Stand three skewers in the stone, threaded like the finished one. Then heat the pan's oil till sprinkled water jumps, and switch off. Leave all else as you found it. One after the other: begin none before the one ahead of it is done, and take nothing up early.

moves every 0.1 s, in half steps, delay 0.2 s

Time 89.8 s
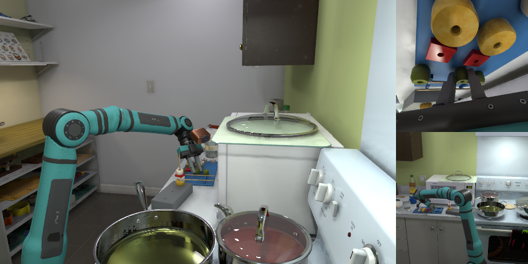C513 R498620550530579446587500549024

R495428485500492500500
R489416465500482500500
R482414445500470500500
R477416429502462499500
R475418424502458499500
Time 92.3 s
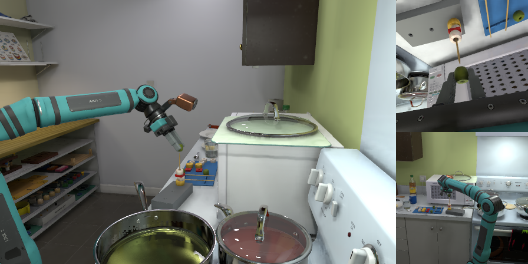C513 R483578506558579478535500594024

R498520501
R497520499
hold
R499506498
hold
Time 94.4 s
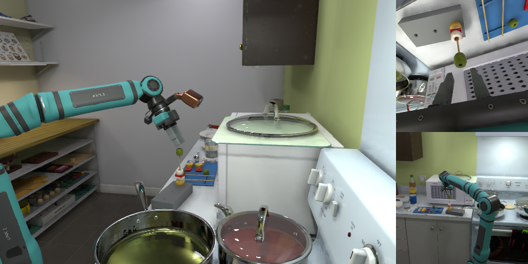C513 R483573506546587484531501595033

R494502501512490543500
R494500501512490541500
R494498501513490538500
R493498499509492531500
R493498499506494524500
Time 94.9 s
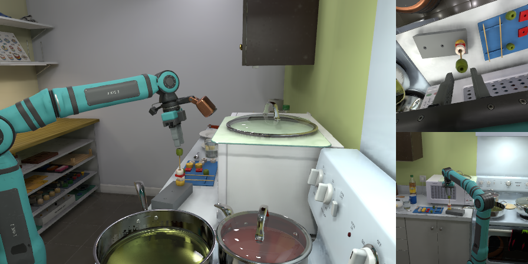C513 R482574507514599496522501598033

R495498498504496514500
hold
hold
hold
R500498500500500500477
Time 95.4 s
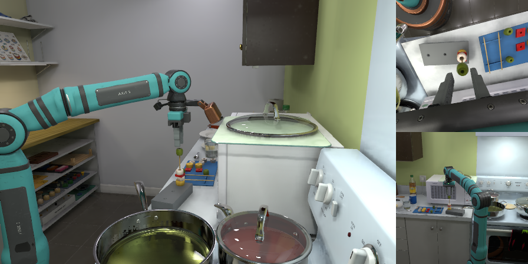C513 R481574507500600500518500598033

hold
hold
hold
hold
R497504499
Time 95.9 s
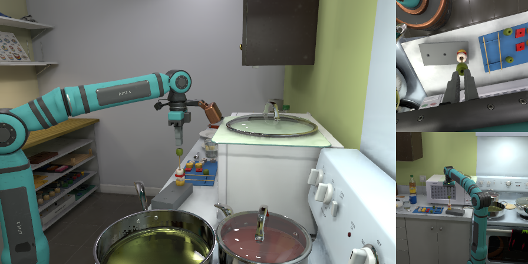C513 R482574507500600500518500598010

R498512501
R498518501
R497520499
R497524499
R497530497
R497542499
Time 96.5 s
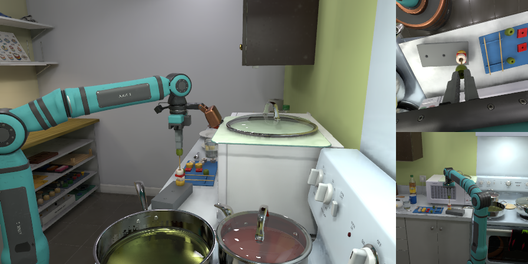C513 R482578507500600500518500598010

R497556499
R496564500
R494568501
R496548500
R495530498
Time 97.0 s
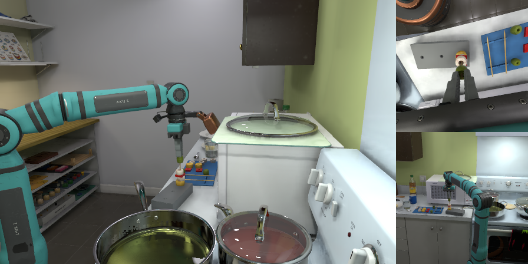C513 R482588507502600500518500598010

R496516500
hold
R497502499
hold
hold
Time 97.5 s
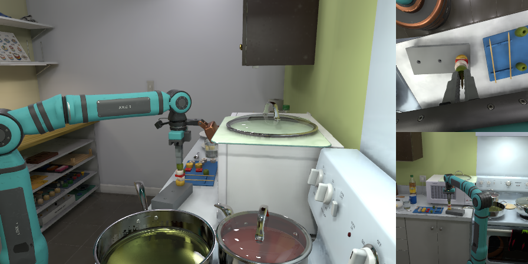C513 R481592507500600500518500598010

R497500499500500500507
hold
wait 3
R493494499
R489484500
R472476506498500496500
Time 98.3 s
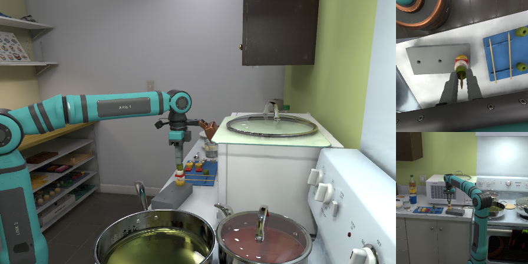C513 R481592507500600500518500598017

R453474517499500492500
R456492528496498482500
R485516535495498469500
R515536539494498461500
R529544542494498457500
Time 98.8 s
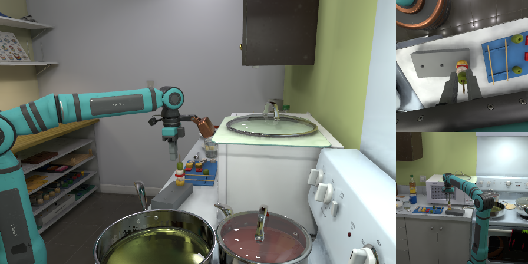C513 R475589511507600499518500598017

R532542543494496457500
R529542542494496457500
R531542541494496457500
R529542542494498457500
R529538542495498459500
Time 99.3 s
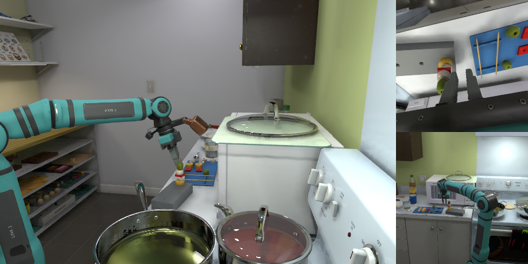C513 R481599520538592494516500599017

R526536539496498460500
R520528530497496469500
R512518521497496477500
R508508512499498487500
hold
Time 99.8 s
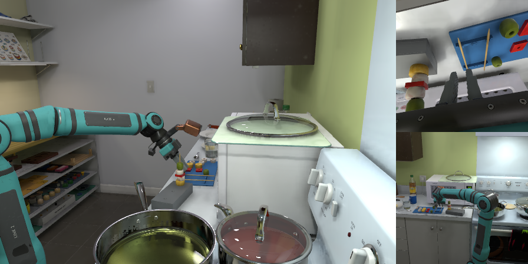C513 R487608529563577491514500599017

hold
hold
R497506497500500500497
R497516497
R496526495
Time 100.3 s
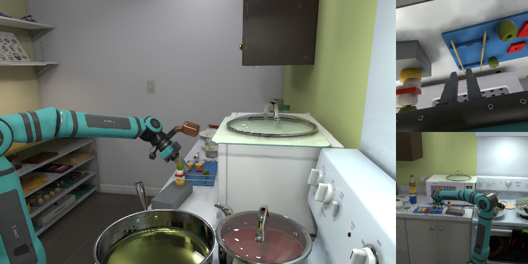C513 R488609530566575491513500599017

R498530496
R498530496
R498530496
R497526497
R497522497
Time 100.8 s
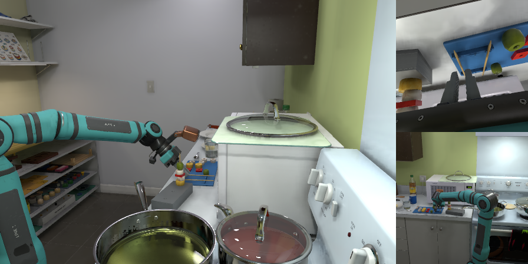C513 R488615529566575491513500599014

hold
hold
R497498499
hold
hold
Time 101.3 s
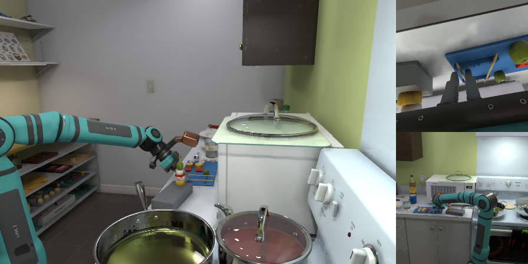C513 R488619529566575491513500599014

R499498498500500500486
hold
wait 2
R497490499
R497476499
R495456498
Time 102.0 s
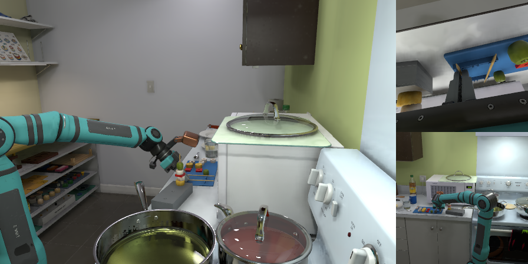C513 R488619529566575491513500599003

R490434498496496502500
R481428496491490504500
R465438491483482510500
R453456488476474515500
R445468485472470517500
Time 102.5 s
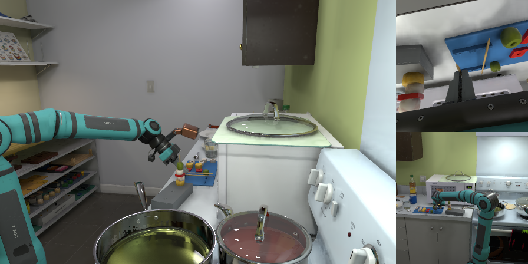C513 R486608529565575491509504599003

R443470486471470517500
R443470484472470517500
R443470486471470519500
R443470484471470519500
R443470486471470519500
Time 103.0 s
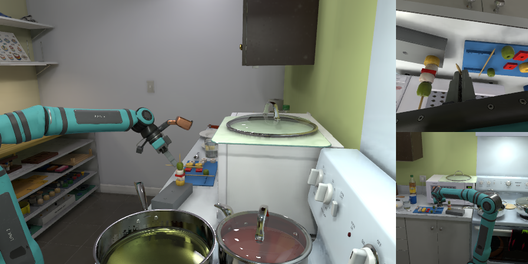C513 R474601526557581488485525596003

R443470486472470517500
R443468486472470517500
R443468484471470519500
R444468483471470519500
R446470482471470519500
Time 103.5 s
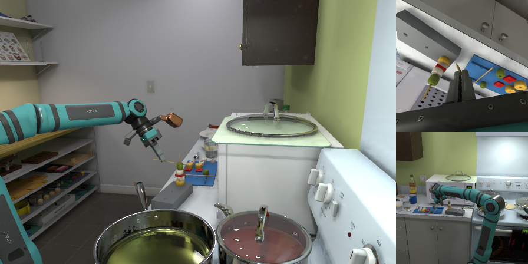C513 R462594523550585482459541582003

R451472483472470517500
R457472482471470517500
R467474480471470517500
R475476478471470519500
R485480476471470519500
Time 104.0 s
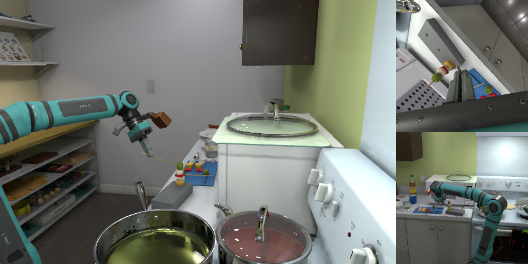C513 R451588519543587474436550558003

R495482474471472517500
R506484473471470517500
R514486472472470517500
R522488471472470517500
R529490467472470517500
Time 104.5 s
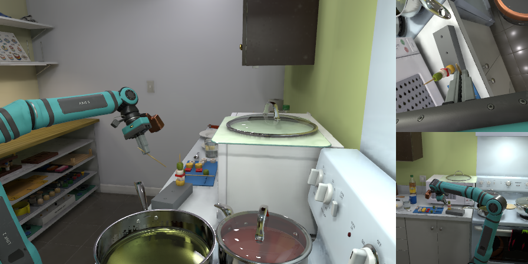C513 R450584514538585464418549529003

R534490468471470517500
R536490467471470517500
R537490466471470517500
R537492466471470517500
R537490466471470517500
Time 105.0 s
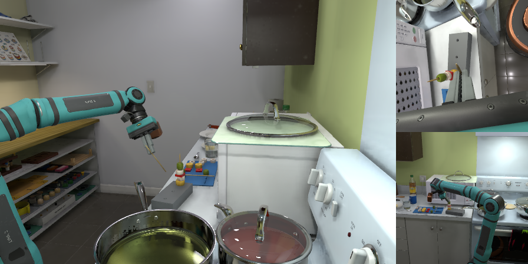C513 R456582508536582455409541501003

R536490467472470517500
R536490467472470517500
R537490466472470515500
R538490468470470516500
R538490468471470517500
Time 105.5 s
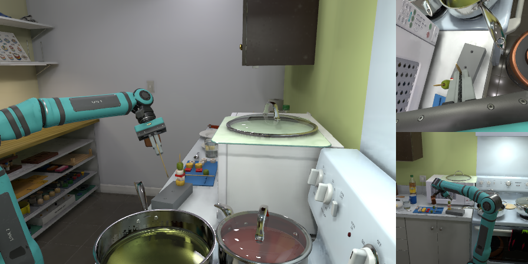C513 R466581499537575446408523469003

R535494471472470517500
R532504473476474515500
R523514479483480510500
R512526488
R505524496496496502500
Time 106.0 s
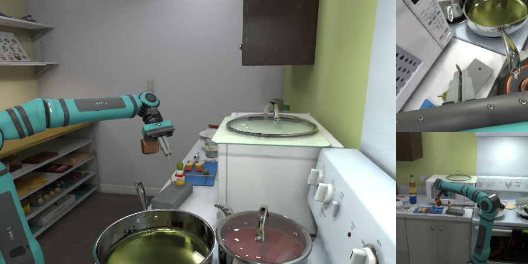C513 R474580493541568439416503446003

hold
R497504499
hold
hold
hold
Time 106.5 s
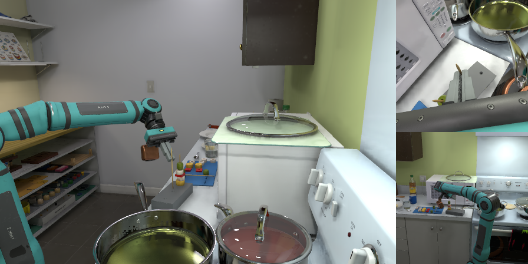C513 R476584492542567438418500443003

R498502501
R498508501
R498512501499500498500
R499514498
R497514499
R497516499
